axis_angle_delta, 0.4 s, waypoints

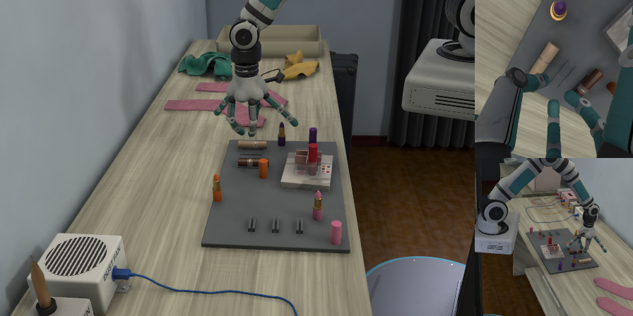R 542 201 868, -2 -1 -100, -5 100 -1, 30, tips 0 -23 147, 113 -36 129, 14 19 147, -13 18 146, -112 -37 129. Camera 0 1263 1435, 42 -77 -48, -89 -46 -3

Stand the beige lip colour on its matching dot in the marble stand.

position: 4.4 -1.5 -2.1; rotation: 0.28 -0.63 0.73 0.9; gripper: 3.0; thumb: 0.0 -0.1 0.0; index: 0.0 0.0 0.0; middle: 0.0 -0.1 0.0; ring: 0.0 0.0 0.0; little: 0.0 0.0 0.0
